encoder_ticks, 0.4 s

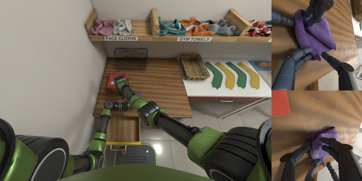R joints -35 38 45 6 -83 115, 572 48 811, 5 -57 -82, 15 -81 57, 24, tips 0 -21 146, 12 20 147, -12 20 146. L joints -4 -7 90 79 -75 60, 484 13 810, 39 -57 -72, -20 -82 54, 24, tips 0 21 145, 12 -20 146, -12 -20 147. Torso joints 647. Base. Head 0 57. Camera 103 1 1639, 54 0 -84, 0 -100 0
1654,2479,2557,2114,1109,3362,24,0,-21,146,12,20,147,-12,20,146,2002,1973,3071,2950,1197,2731,24,0,21,145,12,-20,146,-12,-20,147,647,0,0,2048,2048,2699

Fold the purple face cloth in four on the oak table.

1655,2465,2661,2142,1036,3368,24,0,-21,145,12,20,147,-12,20,146,2056,1950,3145,2937,1134,2772,25,0,21,145,12,-20,147,-12,-21,146,647,0,0,2048,2048,2699
